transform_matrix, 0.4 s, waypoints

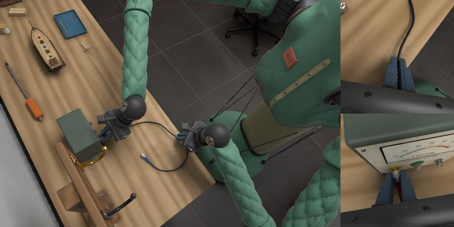R 841 2 40, 61 10 -79, 33 -93 13, 14. L 546 67 37, 39 -36 -85, -68 -73 0, 4. Camera 764 326 897, -22 -39 -90, -96 26 12
right matrix: 0.722 0.330 0.608 0.841 0.340 -0.935 0.105 0.002 0.603 0.131 -0.787 0.040; gripper: 0.014
left matrix: 0.624 -0.678 0.388 0.546 -0.577 -0.735 -0.357 0.067 0.527 -0.001 -0.850 0.037; gripper: 0.004

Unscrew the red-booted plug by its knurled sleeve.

right matrix: 0.590 0.237 0.772 0.837 0.696 -0.634 -0.337 0.004 0.409 0.736 -0.539 0.038; gripper: 0.000
left matrix: 0.623 -0.679 0.388 0.546 -0.577 -0.734 -0.358 0.067 0.528 -0.001 -0.850 0.037; gripper: 0.000
